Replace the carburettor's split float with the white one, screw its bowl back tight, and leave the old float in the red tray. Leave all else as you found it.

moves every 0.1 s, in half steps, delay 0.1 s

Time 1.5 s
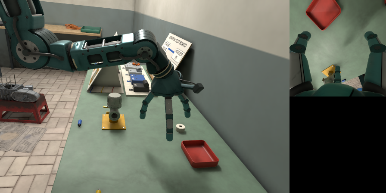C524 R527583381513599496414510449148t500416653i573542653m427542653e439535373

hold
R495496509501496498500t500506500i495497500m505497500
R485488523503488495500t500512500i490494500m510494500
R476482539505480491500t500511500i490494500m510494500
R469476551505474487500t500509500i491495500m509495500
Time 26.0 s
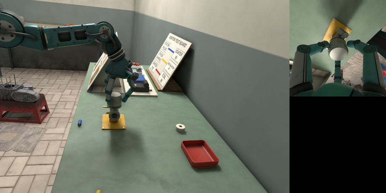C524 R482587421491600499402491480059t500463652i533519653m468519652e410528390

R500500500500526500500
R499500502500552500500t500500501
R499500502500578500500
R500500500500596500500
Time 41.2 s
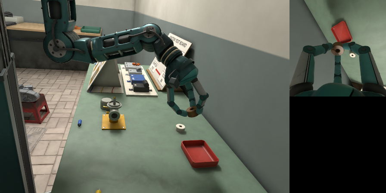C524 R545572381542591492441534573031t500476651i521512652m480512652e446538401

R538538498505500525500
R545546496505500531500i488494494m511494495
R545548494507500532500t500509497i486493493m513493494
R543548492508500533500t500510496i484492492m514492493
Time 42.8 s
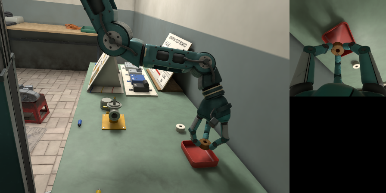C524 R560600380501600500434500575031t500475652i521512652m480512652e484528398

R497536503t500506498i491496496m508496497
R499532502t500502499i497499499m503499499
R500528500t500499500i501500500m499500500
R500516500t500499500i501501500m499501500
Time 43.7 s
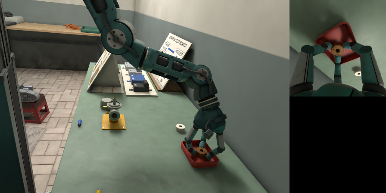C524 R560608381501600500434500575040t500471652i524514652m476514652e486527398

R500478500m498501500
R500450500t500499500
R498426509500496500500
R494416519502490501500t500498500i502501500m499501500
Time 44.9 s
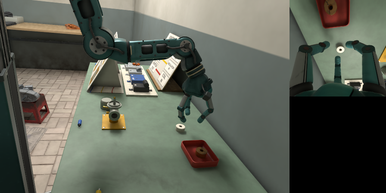C524 R552591408501600500408501539051t500466652i529517652m471517652e471534405

R484530550503476500500
R493538523503488500500
R498530506
R502512501500500500500
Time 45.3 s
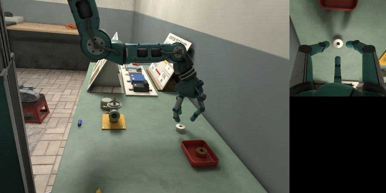C524 R549598417500600501403500525052t500466652i530517652m470517652e468534406

hold
hold
R497522503t500501500i499499500m501499500
R495544506t500502499i497498499m503498499
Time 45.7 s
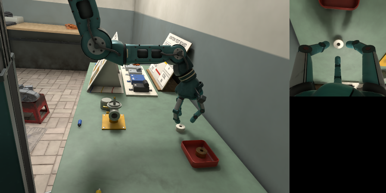C524 R549598417500600500403500525052t500466652i530517652m470517652e468534407

R498548506t500507498i491495497m508495497
R502540501t500504500i496498500m503498500
R501524498t500508501i494496501m506497501
Rt500499501i500500501m500500501
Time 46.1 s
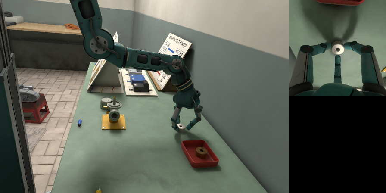C524 R549608417500600500403500525040t500471652i524514651m475514651e469534407

Rt500506498i492495497m508495497
Rt500503500i497498500m502499500
Rm502499501
Rt500502499i497498499m503498499
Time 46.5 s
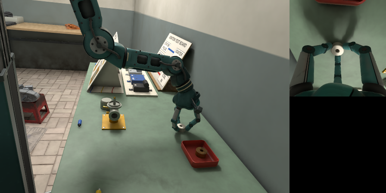C524 R549608417500600500403500525034t500474652i521512652m478513652e469534407

R500478500t500506497i490494495m510494495
R499450502t500511495i485491492m516491492
R492426512502496494500i486492493m514492493
R482414527506490487500
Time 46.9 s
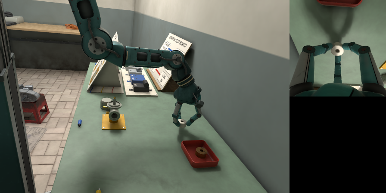C524 R548599418502600501403502524031t500475651i520511651m479512651e466535407

R474418540508484478500
R467434551508482472500
R464444558509480471500
R461448564509478471500
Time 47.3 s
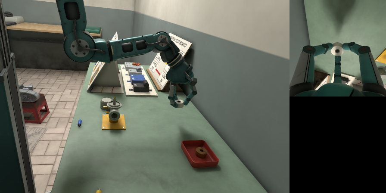C524 R543585427518598507403517514031t500475651i520511651m479512651e455537405

R459452573508474472500
R455458580507470477500
R452466588506468481500
R451474592504468485500
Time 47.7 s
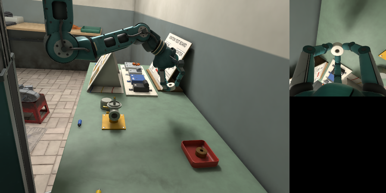C524 R534574444534592517407535496031t500475651i520511651m479512651e443538401

R458484580504470493500
R469490561503476497500
R482496537501486498500
hold
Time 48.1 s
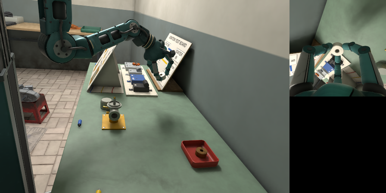C524 R526571460536590525412541478031t500475651i520511651m479512651e441538398

hold
hold
B499500500
B492500497
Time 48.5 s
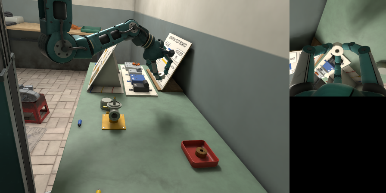C524 R526571460535590526412541478031t500475651i520511651m479512651e441538398

B481500493
B469500489
R491494495501500498500 B459500486
B450501482
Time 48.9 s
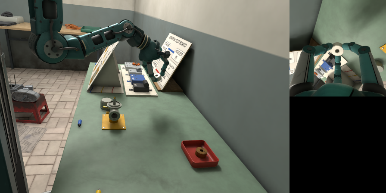C524 R517571452536590525411541481031t500475651i520511651m479512651e430538393

B443501479
B437501478
B435501477
B435501475
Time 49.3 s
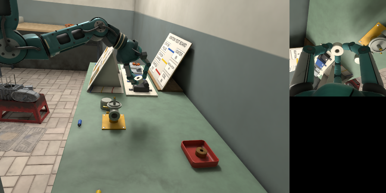C524 R499571437538590523410541486031t500475651i520511651m479512651e412538385

B437501475
B440501477
B447501480
Ri486493493 B455501483
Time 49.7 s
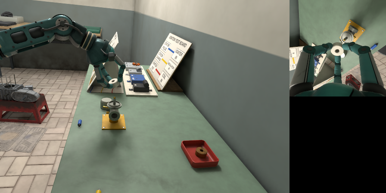C524 R474571420540590520409542493031t500475651i520511651m479512651e381538373

Ri486494493 B465501487
R505504503i486494494 B476500491
Ri486494494 B488500496
Ri486494494
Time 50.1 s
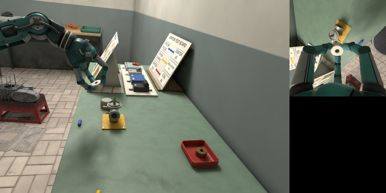C524 R465571414540590519409542496031t500475651i520511651m479512651e370538370

Ri486494494
Ri486494494
Ri486494494
Ri486494494
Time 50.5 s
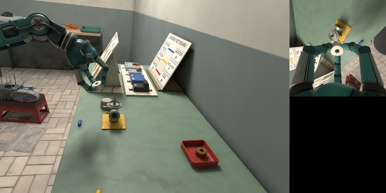C524 R466571414540590519409541496031t500475651i520511651m479512651e370538370

Ri486494494
Ri486494494
Ri486494494m514493494
Ri486494494m514493494
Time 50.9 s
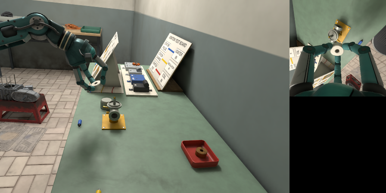C524 R465571414540590519409541496031t500475651i520511651m479512651e370538370

Ri486494494m514493494
R505500503498500504500i486494494m514493494
R516500509494500511500i486494494m514493494
R531502515491500520500i486494494m514493494
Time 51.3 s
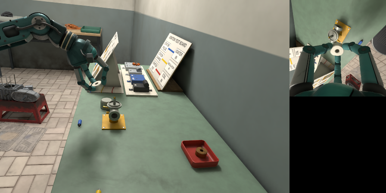C524 R467571415537591517408538495031t500475651i520511651m479512651e373538372

R540504519488500525500i486494494m514493494
R545504522486498529500i486494494m514493494
R542504523488498530500i486494494m514493494
R540506519488500530500i486494494m514493494
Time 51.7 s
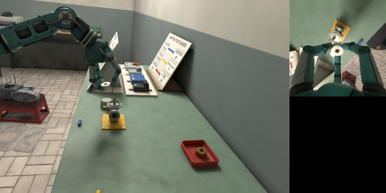C524 R475573419517598509402517492031t500475651i520511651m479512651e392535382

R539510517487500527500i486494494m514493494
R531518515488500521500i486494494m514493494
R518530508493500512500i486494494m514493494
R507526504497500505500i486494494m514493494
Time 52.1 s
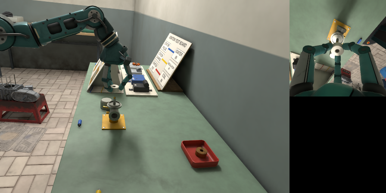C524 R481576422501600501400501492031t500475651i520511651m479512651e404531389

Ri486494494m514493494
Ri486494494m514493494
R498500499i486494494m514493494
R500502500i486495494m514493494
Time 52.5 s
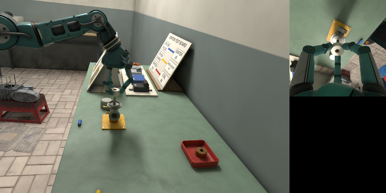C524 R481578422500600500400500492031t500475651i520511651m479512651e406530390

R503502499i486495494m514493494
R503500495503500499500i486495494m514493494
R502502492i486495494m514493494
R500506496i486495494m514493494
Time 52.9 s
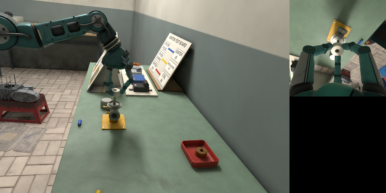C524 R482579421500600501400500492031t500475651i520511651m479512651e406530389

R500510500i486495494m514493494
R500510500i486495494m514493494
R500512500i486495494m514493494
R500512500i486495494m514493494
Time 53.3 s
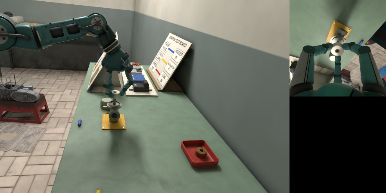C524 R482581421500600501400500492031t500475651i520511651m479512651e406530389

R500510500i486495494m514493494
R500510500i486495494m514493494
R500510500i485495494m514493494
R500510500i485495494m514493494
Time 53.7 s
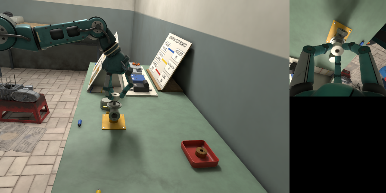C524 R482583421500600501400500491031t500475651i520511651m479512651e405530389

R500510500i485495494m514493494
R500512500i485495494m514493494
R500512500i485495493
R500510500i485495493
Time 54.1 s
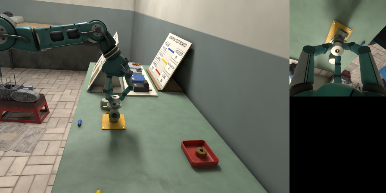C524 R482586421500600501400500492031t500475651i520511651m479512651e405530389

R500510500i485495493
R500512500t500509496i486495494m514493494
R500512500t500504498i493498497m507497497
R500510500t500499500i500500501m500500501
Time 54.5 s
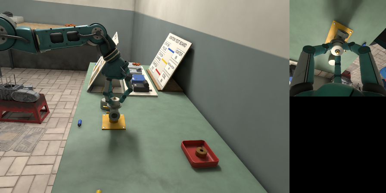C524 R482588421500600501400500492031t500475651i520511651m479512651e405530389

R500506500i501500500m499501500
Rt500499500i501501500m499501500
R500506500t500498500i502501500m498501499
Rt500497500i503502500m497501500
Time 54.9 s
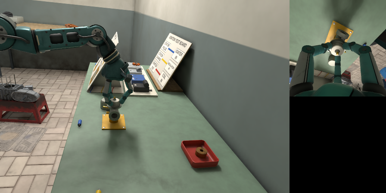C524 R482589421500600501400500492035t500473652i521512651m477513652e405530389

Rt500494501i507504501m495503501
Ri509505501
R500490500i506504501
R500466500i502501500m498501500
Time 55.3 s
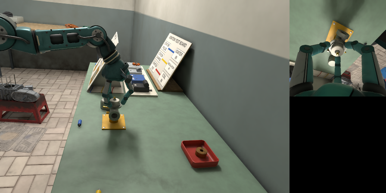C524 R482589421500600501400500492047t500468652i528516652m473516652e405530389

R496448507t500498500i501501500m498501500
R491442525499496502500m498501500
R483456548497492505500t500496500i503502500m496502500
R476490569498488508500
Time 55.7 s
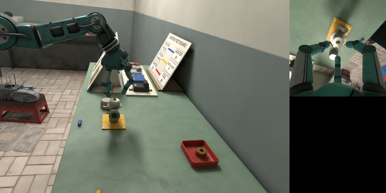C524 R480578426499600501401499489053t500465652i530517652m470517652e406529391

R468522583497488510500t500496500i503502500m496502500
R468532587497488510500t500496500i503502500m497502500
R471536582500486509500t500496500i504502500m496502500
R474544568501488507500
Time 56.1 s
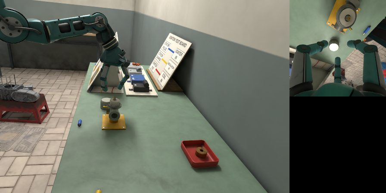C524 R474583442493600498402493480061t500461653i533519652m467519652e408527398

R480548548502492505500
R491546525501496503500
R498536508
R500518500
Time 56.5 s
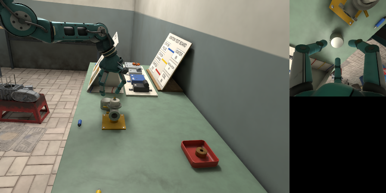C524 R470593451489599497404489475066t500459653i536521652m464521652e410523405

hold
hold
R497520501t500501500i499500500m501499500
R496540503t500503500i497498500m503498500
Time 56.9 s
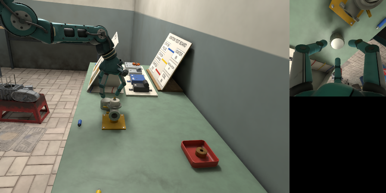C524 R470594451490599498404489475066t500459653i536521652m464521652e411523405

R498546504t500507498i492495498m509495498
R501544503t500503500i497498500m503498500
R500540500t500504500i497498500m504498500
R500532500t500503501i502501501m502499501
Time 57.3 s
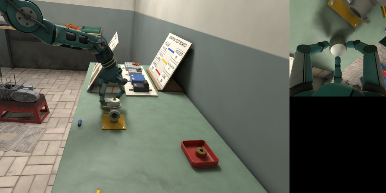C524 R470604451489599498404489475055t500464652i531518651m470517652e413520407

R500520500t500504501m503498501
Rt500505500m504498500
Rt500505499i494496499m506496498
Rt500516494i479488493m520488491
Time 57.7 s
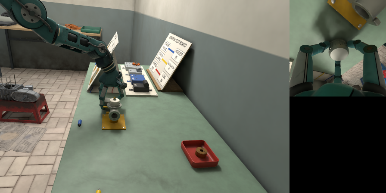C524 R470608451489599498404489475052t500468653i532519652m472516653e415517410

R498496499t500526488i467481483m532481481
R500474500t500529486i465480480m535480478
R501448498i465480480
R504424493m533481479
